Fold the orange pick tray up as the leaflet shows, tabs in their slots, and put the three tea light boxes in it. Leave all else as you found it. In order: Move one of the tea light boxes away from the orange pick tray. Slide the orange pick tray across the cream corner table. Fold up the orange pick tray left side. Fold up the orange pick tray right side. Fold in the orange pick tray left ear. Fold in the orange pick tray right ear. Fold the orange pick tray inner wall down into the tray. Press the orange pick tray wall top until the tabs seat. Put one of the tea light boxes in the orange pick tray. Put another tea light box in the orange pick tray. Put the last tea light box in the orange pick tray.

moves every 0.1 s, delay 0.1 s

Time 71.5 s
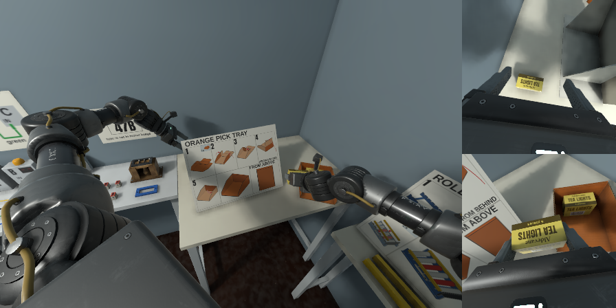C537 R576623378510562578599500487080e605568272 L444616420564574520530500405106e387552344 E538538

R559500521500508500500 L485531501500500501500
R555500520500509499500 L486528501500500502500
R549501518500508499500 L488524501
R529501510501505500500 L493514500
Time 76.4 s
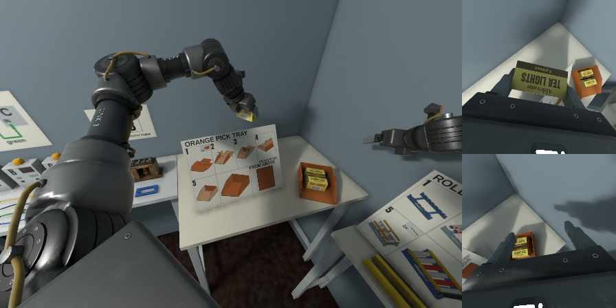C537 R633578371520562576597500474097e623540257 L523570415538575553582499442081e441520362 E538538

L545506466500485501500e563476491
L546512467500487500500e565477486
L545518469500489500500e565483483
L544523471500491500500e563495484
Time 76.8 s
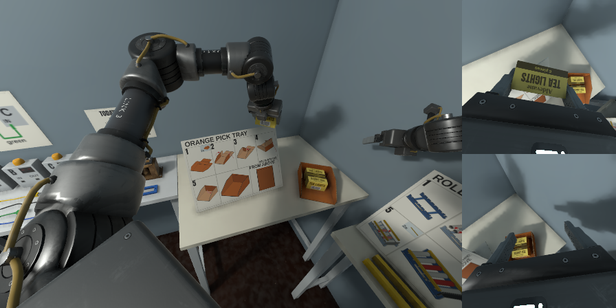C537 R633578371520562576597500474097e623540257 L541573402527575560591500459081e466511357 E538538

L543528474500492500500e560506486
L543532476500494500500e558508483
L541535479500496500500e555512482
L541537480500498500500e550520483
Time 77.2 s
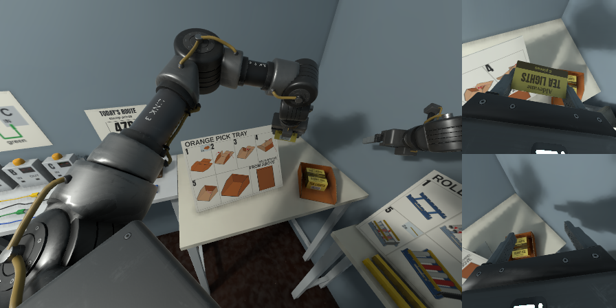C537 R633578371520562576597500474097e623540257 L558585392520576562595500469081e490514350 E538538

L540538481500498500500e547527484
L539539482e545531483
L540540482501499499500e544534481
L540540482501499499500e542538479
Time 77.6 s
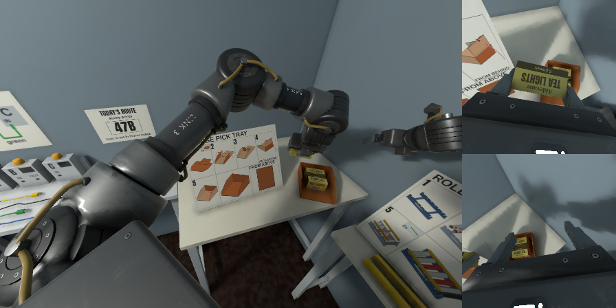C537 R633578371520562576597500474097e623540257 L574601384518576563596500471081e509526343 E538538

L540540482e541541476
L539539482500499500500
L537537483
L533533485500499499500e531542468
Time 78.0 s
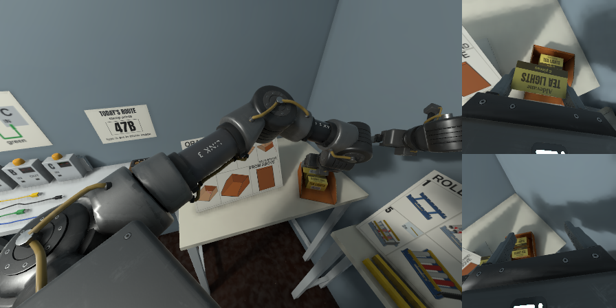C537 R633578371520562576597500474097e623541257 L590617377517576563596500473081e524542332 E538538

Re500497499 L521521490e519530478
Le507514491
hold
L498499501500500500500
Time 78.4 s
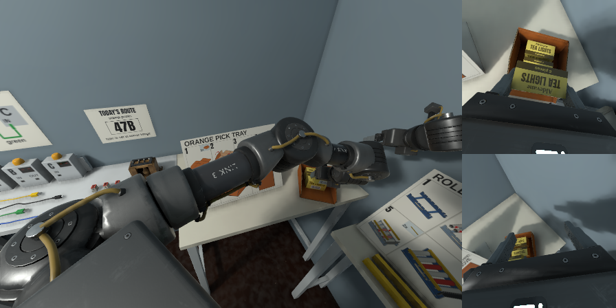C537 R633578371520562576597500474097e622539257 L598624374517575563597500474081e529550326 E538538

hold
hold
hold
hold
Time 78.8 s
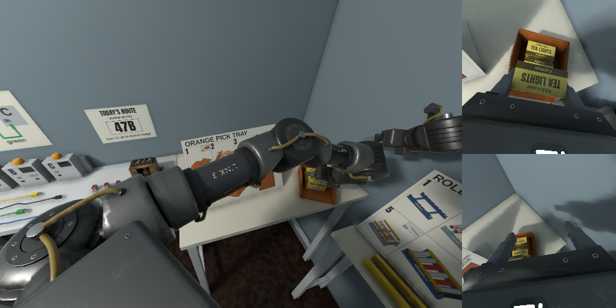C537 R633578371520562576597500474097e622539257 L598624374517575563597500474081e529550326 E538538

hold
R499499500
hold
hold
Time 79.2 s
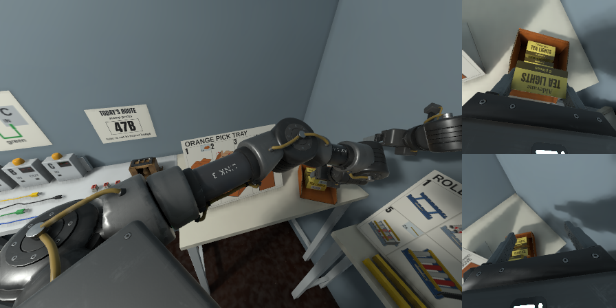C537 R633578371520562576597500474097e622539257 L598624374517575563597500474081e529550326 E538538

L499515499
L499530499
L499538499e500532499
L500535500
L500532500
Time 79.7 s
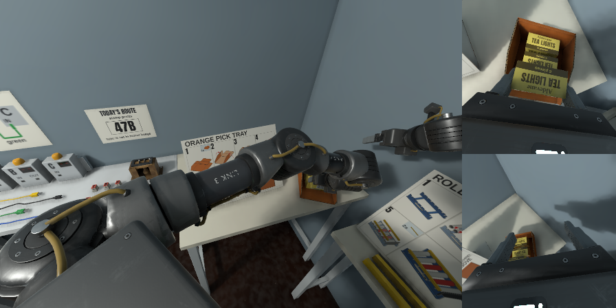C537 R633578371520562576597500474097e622539257 L597635374517576563597500474081e530560325 E538538

L500527499e500525495
L500518499
L499510500500500500517
hold
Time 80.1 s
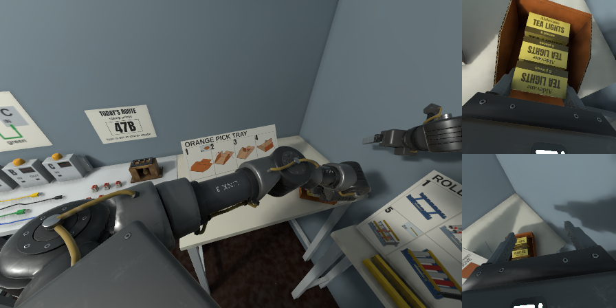C537 R633578371520562576597500474097e622540257 L597645374517575563597500474081e530568323 E538538

L500501499
hold
hold
hold
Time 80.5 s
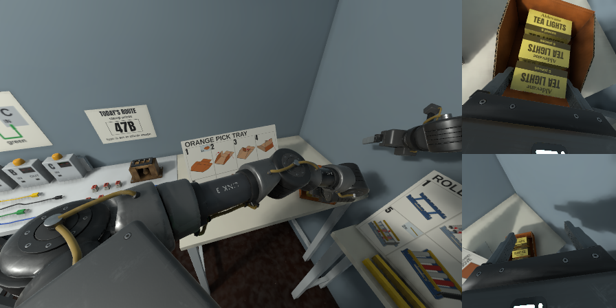C537 R633578371520562576597500474097e622540257 L598645374517576563597500474098e530568323 E538538

L499498499
L498486495
L497471491
L497457489
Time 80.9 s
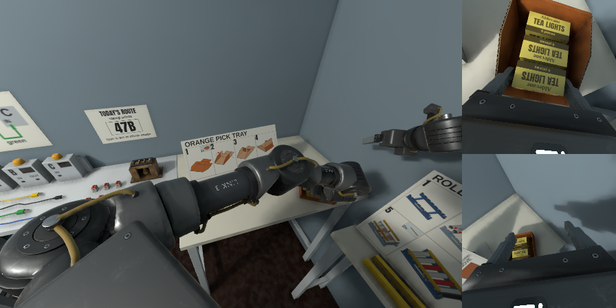C537 R633578371520562576597500474097e622540257 L597640372517575563597500474098e529564326 E538538

L493452489
L479455494501500500500
L462463500502501500500e470461535
L449472501503501499500e467457534
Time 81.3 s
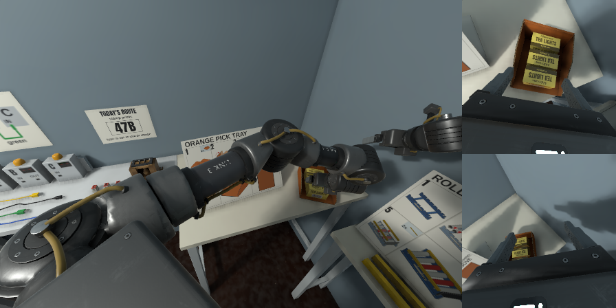C537 R633578372520562576597500474097e622540257 L589623369518574564596500473098e522549336 E538538

L446479495503501499503e472453522
L459484478503501500500e490455500
L477485462503500500500e510458477
L498488452503500500500e526466459
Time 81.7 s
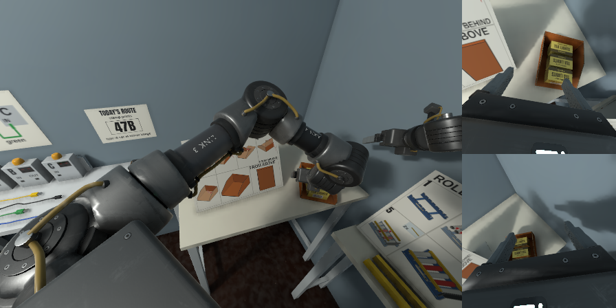C537 R633578371520562576597500474097e623539257 L574615362521571567596499471101e517531337 E538538

L509491453e530475453
L509496469501500501500e521486466
hold
L499500500
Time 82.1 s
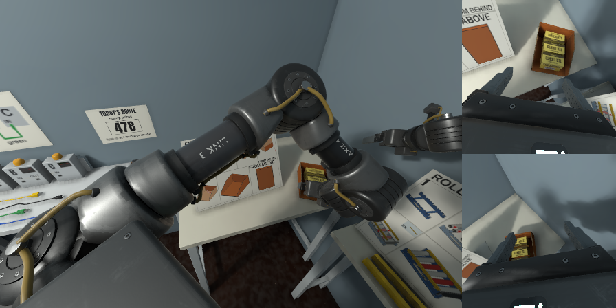C537 R633578372520562576597500474097e622539258 L576613349521569569596500471101e524524325 E538538

hold
L500500500
hold
hold
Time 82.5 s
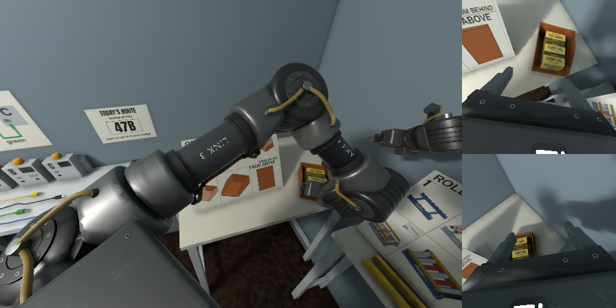C537 R633578371520562576597500474097e622539257 L576613349521569569596500471101e525524325 E538538

hold
hold
hold
hold
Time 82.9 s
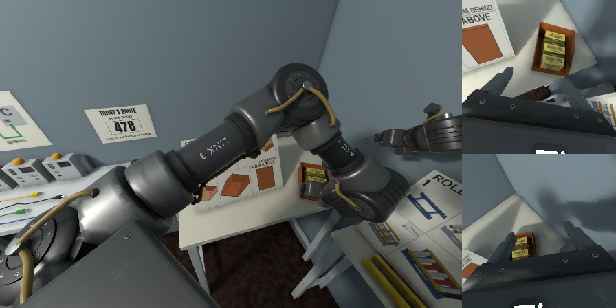C537 R633578371520562576597500474097e623539257 L576613349521569569596500471101e525524325 E538538

hold
hold
hold
hold
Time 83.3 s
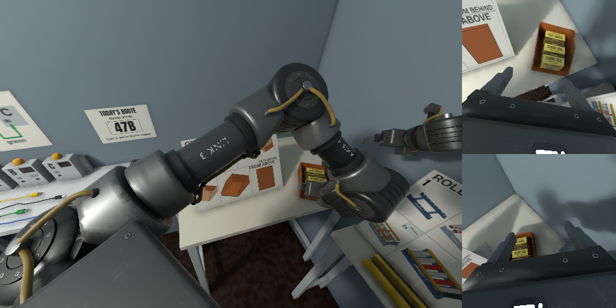C537 R633578371520562576597500474097e622539257 L576613349521569569596500471101e525524325 E538538

hold
hold
hold
hold
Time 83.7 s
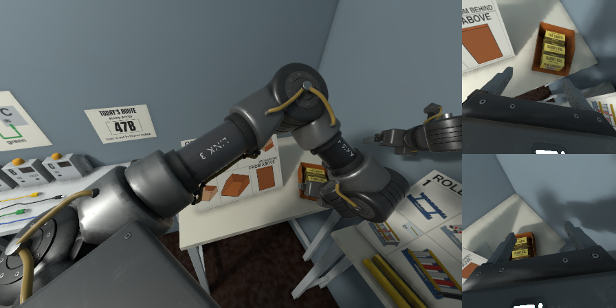C537 R633578371520562576597500474097e622539257 L576613349521569569596500471101e525524325 E538538

done
